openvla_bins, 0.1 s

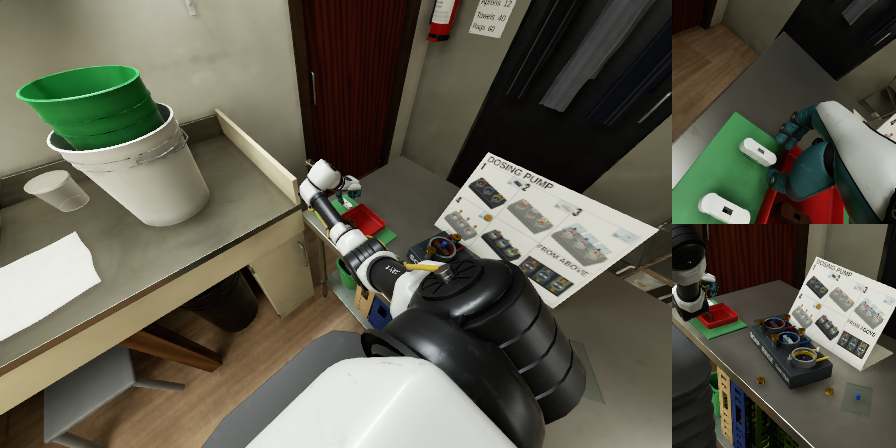R 44 -99 875, 7 60 79, 75 -56 36, 33, tips 15 23 124, 23 71 126, 7 70 125, -10 40 64, -22 40 58. Base. Head -40 50. Camera 682, 0 -64 -77

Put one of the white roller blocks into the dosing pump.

127 124 130 128 127 127 87 128 128 128 128 128 128 128 128 128 128 128 129 128 128 128 128 128 128 128 128
